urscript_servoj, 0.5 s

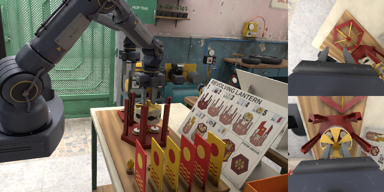R joints -20 45 -2 84 -21 59 117, 518 -73 937, 0 -1 -100, 100 5 0, 34. L joints 16 34 30 87 -38 71 -122, 510 220 992, 0 0 -100, 54 -84 0, 48. Torso joints 522. Base. Camera 181 -894 1251, 34 89 -31, 94 -34 7
servoj([-0.3490, 0.7932, -0.0415, 1.4681, -0.3637, 1.0293, 2.0499]) # right
rq_move(177) # right
servoj([0.2774, 0.5943, 0.5177, 1.5242, -0.6700, 1.2405, -2.1221]) # left
rq_move(145) # left
set_torso([0.522])
set_base([0.000, 0.000, 0.0000])

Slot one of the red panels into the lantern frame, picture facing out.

servoj([-0.3647, 0.6805, -0.0409, 1.4437, -0.3412, 1.1623, 2.0187]) # right
rq_move(191) # right
set_base([0.000, 0.000, 0.0002])
